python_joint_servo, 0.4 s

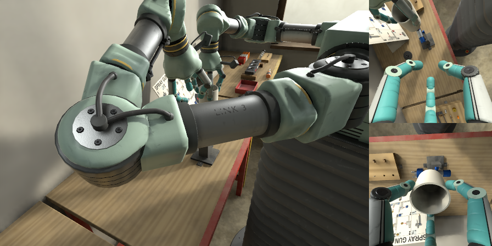R joints 87 4 -75 95 -140 131 149, 440 59 297, 0 0 -100, 27 96 1, 66, tips 0 -42 146, 35 21 146, -35 20 146. L joints 90 67 -61 130 -102 109 -126, 361 235 384, 10 -38 -92, -93 -36 5, 35, tips 0 26 147, 22 -13 147, -22 -12 147. Torso joints 500. Base. Camera 4 616 644, 59 -57 -57, -72 -69 -6
right.servo_j([1.527, 0.072, -1.317, 1.665, -2.436, 2.292, 2.592])
right.gripper.move(0.066)
right.move_thumb(0.000, -0.042, 0.146)
right.move_index(0.035, 0.021, 0.146)
right.move_middle(-0.035, 0.020, 0.146)
left.servo_j([1.569, 1.174, -1.058, 2.265, -1.775, 1.896, -2.199])
left.gripper.move(0.035)
left.move_thumb(0.000, 0.026, 0.147)
left.move_index(0.022, -0.013, 0.147)
left.move_middle(-0.022, -0.012, 0.147)
torso.move(0.500)
base.move(0.000, 0.000, 0.000)

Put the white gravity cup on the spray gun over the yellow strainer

right.servo_j([1.526, 0.071, -1.318, 1.662, -2.436, 2.291, 2.592])
right.gripper.move(0.065)
right.move_thumb(0.000, -0.043, 0.146)
right.move_index(0.036, 0.021, 0.146)
right.move_middle(-0.036, 0.021, 0.146)
left.servo_j([1.568, 1.174, -1.058, 2.263, -1.775, 1.895, -2.201])
